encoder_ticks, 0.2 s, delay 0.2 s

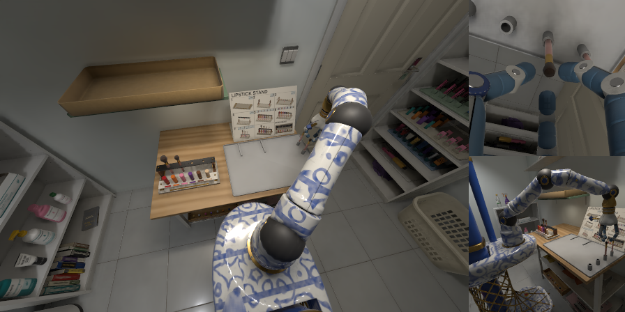R joints 48 50 12 65 -10 65 -26, 502 -394 154, 1 0 -100, 98 -18 1, 26, tips 0 -21 147, 18 11 147, -18 11 147. Torso joints 506. Base. Head -11 54. Camera 12 136 772, 58 -12 -80, -20 -98 0
2593,2619,2180,2784,1940,2793,1748,26,0,-21,147,18,11,147,-18,11,147,506,0,0,2048,1919,2657

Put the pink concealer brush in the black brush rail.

2590,2639,2176,2795,1938,2762,1751,26,0,-22,146,18,11,147,-18,11,147,506,0,0,2048,1920,2657
